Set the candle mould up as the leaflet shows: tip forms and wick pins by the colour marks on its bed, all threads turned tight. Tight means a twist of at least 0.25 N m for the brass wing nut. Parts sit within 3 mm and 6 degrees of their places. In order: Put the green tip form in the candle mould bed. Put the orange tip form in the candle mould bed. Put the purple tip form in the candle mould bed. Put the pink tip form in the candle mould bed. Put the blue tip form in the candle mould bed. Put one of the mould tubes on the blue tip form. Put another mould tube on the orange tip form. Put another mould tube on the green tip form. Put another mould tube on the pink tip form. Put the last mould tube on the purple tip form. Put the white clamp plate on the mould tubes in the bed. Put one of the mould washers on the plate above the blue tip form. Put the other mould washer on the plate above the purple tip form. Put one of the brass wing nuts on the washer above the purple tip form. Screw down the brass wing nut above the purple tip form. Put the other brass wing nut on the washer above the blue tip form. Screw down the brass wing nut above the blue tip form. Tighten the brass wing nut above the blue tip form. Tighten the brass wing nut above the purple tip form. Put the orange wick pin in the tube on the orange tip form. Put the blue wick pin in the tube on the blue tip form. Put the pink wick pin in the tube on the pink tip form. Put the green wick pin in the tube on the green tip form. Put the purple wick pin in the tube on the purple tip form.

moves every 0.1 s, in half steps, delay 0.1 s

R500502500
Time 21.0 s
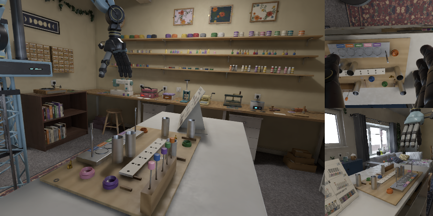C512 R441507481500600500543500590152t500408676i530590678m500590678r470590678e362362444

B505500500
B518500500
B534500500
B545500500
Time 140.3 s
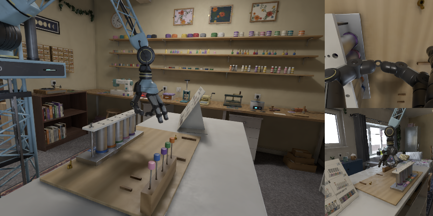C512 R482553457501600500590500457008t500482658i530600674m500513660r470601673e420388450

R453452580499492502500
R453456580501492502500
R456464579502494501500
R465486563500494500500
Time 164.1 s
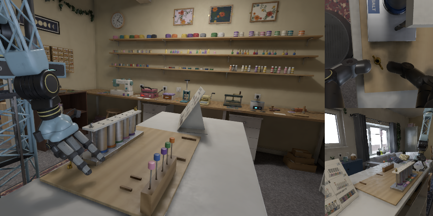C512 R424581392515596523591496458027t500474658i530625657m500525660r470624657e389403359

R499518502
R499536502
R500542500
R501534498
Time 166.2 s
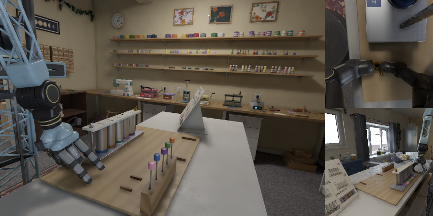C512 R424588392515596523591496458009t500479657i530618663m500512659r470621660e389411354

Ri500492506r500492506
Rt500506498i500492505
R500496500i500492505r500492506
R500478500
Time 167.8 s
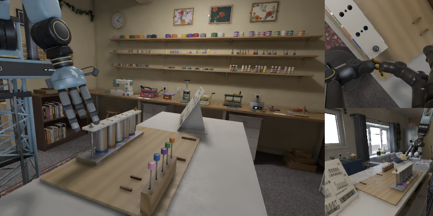C512 R434542401527596508542496409009t500480658i530595676m500512660r470595676e378367395

R512508508501524498500e480520442
R512508503501514498500e485518452
R505504504t500506497e492508477
Rt500504498m500493496r500499501e496500493
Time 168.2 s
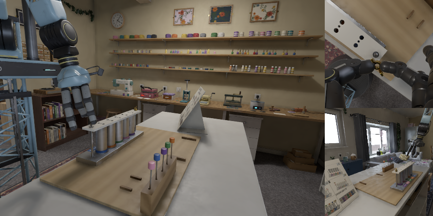C512 R437543402528596503526496403009t500480658i530595676m500512660r470595676e374370387

Rt500503499i500502499m500495498r500501500
Ri500504498r500504498
Ri500506497r500505497
R501506502r500505497
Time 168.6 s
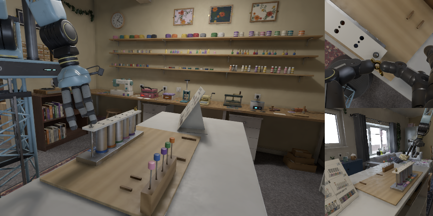C512 R437542402528596503526496404009t500480658i530597675m500512661r470597675e374370386

R507518504
R513530504
R513534504t500503498i500502499r500502499
R507534504
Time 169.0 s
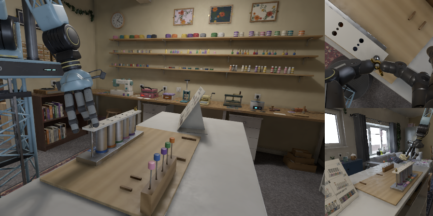C512 R439546403528596503526496404009t500480658i530600673m500512661r470601673e376374381

R501528502e504534457
R500524500e500528465
R500520500e500524473
R500518500e500520477
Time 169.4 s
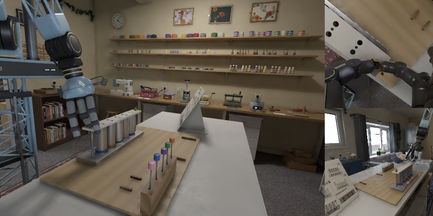C512 R440552404528596504526496404009t500480657i530602673m500513661r470602672e378381373

Rt500504499i500499501m500493497r500499501e501514484
R499512498i500496502m500492497r500496502
Rt500505499i500495503m500491497r500495503
Rt500506498i500495502m500491496r500495503
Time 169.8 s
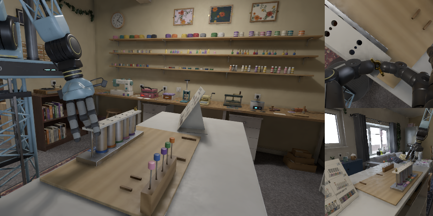C512 R439553404528596503526496404009t500480657i530600674m500512660r470600674e378383370

Rt500504499i500498501m500494498r500498501
R500506500t500501500i500502499m500498500r500502499
R500504500t500499500m500501500r500503498
hold
Rt500499500m500501500
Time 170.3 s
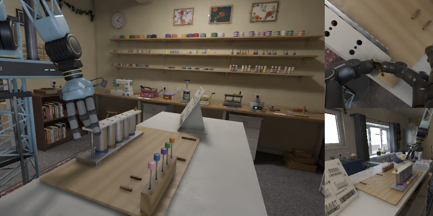C512 R439553404528596503526496404011t500479657i530598675m500513660r470599674e378383370

Rt500499500m500501500
Rt500496500m500504500
Rt500494501i500511494m500508500r500511494
Ri500516490r500515491
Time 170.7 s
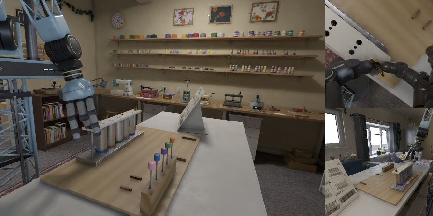C512 R439553403528596503526496404015t500477657i530599674m500515660r470600674e378384370

Rt500498501i500516490m500504500r500516490
R501500498i500515489m500502500r500513491
R501492496t500497500i500510492m500504500r500510492
R502484494t500493501i500506494m500508500r500507494
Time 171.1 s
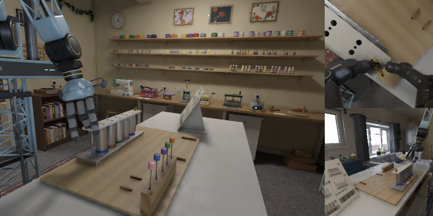C512 R439553403528596503526496404025t500473658i530618663m500522660r470617663e378383370

R500480494t500490501i500503497m500510500
R500482492501500502500t500489506i500502498m500511503
R500490494500500506500t500488510m500511508e520464566
R506494495498500508500t500488514m500512513e521476554
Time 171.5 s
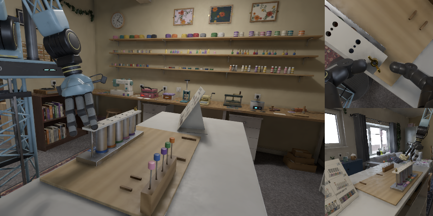C512 R439549402527596504526496404044t500464659i530624657m500532661r470624657e377377377

R506496495498500508500t500491512m500505510e501498504
R500498494499500512500t500496506i500501500m500505507e479516458
R498502493497500516500t500497502m500502503e477528443
R499504496499500518500t500500499
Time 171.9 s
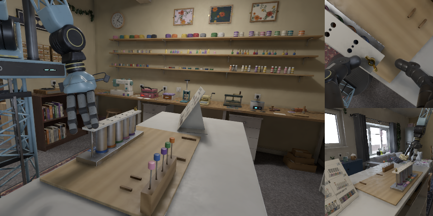C512 R440547400521598502526497404068t500452674i530625657m500543674r470624657e378376379

R503504497499500518500t500500499
R502502492498500520500t500503498
R500502492498500520500
R508502494499500516500t500502499
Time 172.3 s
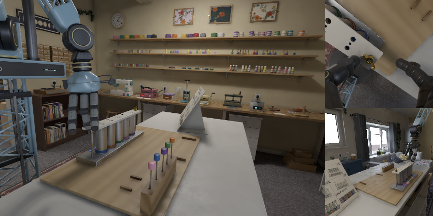C512 R440547399508600501527499404070t500451674i530625657m500545675r470624657e377382371

R529504494
R542504485
R536502469
R517502455498500499500
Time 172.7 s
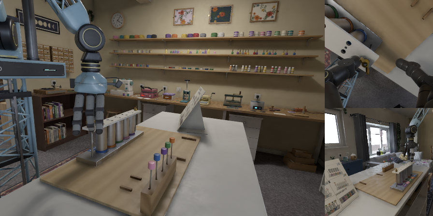C512 R445547397500600501527501404069t500452673i530625657m500545675r470624657e379388367

R491502452t500503500
R472502460
R452504480t500504500e473482500
R447504503t500503500e482476511
